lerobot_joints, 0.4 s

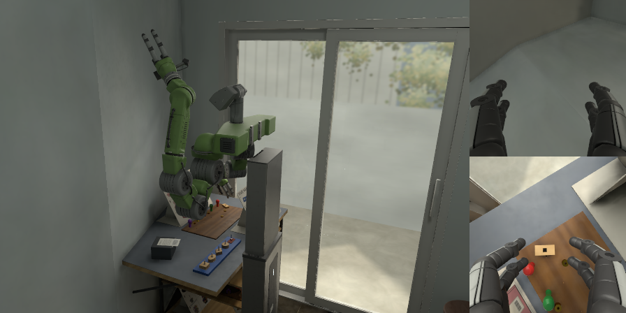R joints 50 33 24 31 7 -99 -162, 382 -701 118, -23 -32 -92, -82 57 1, 69, tips 18 -43 147, 18 42 147, -18 42 147, -18 -42 147. L joints 85 45 86 65 -100 51 -135, 263 283 1097, 66 -31 68, 26 -76 -60, 126, tips 18 74 147, 18 -74 147, -18 -74 147, -18 74 147. Torso joints 818. Base. Camera -584 1520 1099, 36 -89 -28, -92 -38 2
{"right_j1.pos": 49.6, "right_j2.pos": 32.8, "right_j3.pos": 23.9, "right_j4.pos": 30.7, "right_j5.pos": 7.4, "right_j6.pos": -98.7, "right_j7.pos": -162.2, "right_grip.pos": 55, "right_thumb_x.pos": 18.4, "right_thumb_y.pos": -42.7, "right_thumb_z.pos": 146.6, "right_index_x.pos": 18.4, "right_index_y.pos": 42.4, "right_index_z.pos": 146.6, "right_middle_x.pos": -18.4, "right_middle_y.pos": 41.8, "right_middle_z.pos": 147.1, "right_ring_x.pos": -18.4, "right_ring_y.pos": -41.9, "right_ring_z.pos": 146.9, "left_j1.pos": 85.2, "left_j2.pos": 45.3, "left_j3.pos": 86.2, "left_j4.pos": 65.5, "left_j5.pos": -99.5, "left_j6.pos": 50.7, "left_j7.pos": -134.7, "left_grip.pos": 100, "left_thumb_x.pos": 18.4, "left_thumb_y.pos": 74.0, "left_thumb_z.pos": 146.6, "left_index_x.pos": 18.4, "left_index_y.pos": -73.9, "left_index_z.pos": 146.6, "left_middle_x.pos": -18.4, "left_middle_y.pos": -73.9, "left_middle_z.pos": 146.6, "left_ring_x.pos": -18.4, "left_ring_y.pos": 74.0, "left_ring_z.pos": 146.6, "t1.pos": 817.8, "forward.pos": 0.0, "left.pos": 0.0, "turn_left.pos": 0.0}

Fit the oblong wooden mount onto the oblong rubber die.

{"right_j1.pos": 50.7, "right_j2.pos": 36.1, "right_j3.pos": 21.4, "right_j4.pos": 29.5, "right_j5.pos": 7.2, "right_j6.pos": -97.0, "right_j7.pos": -164.5, "right_grip.pos": 55, "right_thumb_x.pos": 18.4, "right_thumb_y.pos": -42.4, "right_thumb_z.pos": 146.6, "right_index_x.pos": 18.4, "right_index_y.pos": 41.9, "right_index_z.pos": 146.7, "right_middle_x.pos": -18.4, "right_middle_y.pos": 41.4, "right_middle_z.pos": 147.1, "right_ring_x.pos": -18.4, "right_ring_y.pos": -41.6, "right_ring_z.pos": 146.9, "left_j1.pos": 85.1, "left_j2.pos": 46.0, "left_j3.pos": 86.2, "left_j4.pos": 64.8, "left_j5.pos": -99.7, "left_j6.pos": 50.7, "left_j7.pos": -134.7, "left_grip.pos": 100, "left_thumb_x.pos": 18.4, "left_thumb_y.pos": 74.0, "left_thumb_z.pos": 146.6, "left_index_x.pos": 18.4, "left_index_y.pos": -74.1, "left_index_z.pos": 146.5, "left_middle_x.pos": -18.4, "left_middle_y.pos": -74.1, "left_middle_z.pos": 146.5, "left_ring_x.pos": -18.4, "left_ring_y.pos": 74.1, "left_ring_z.pos": 146.5, "t1.pos": 815.2, "forward.pos": 0.1, "left.pos": 0.0, "turn_left.pos": 0.0}
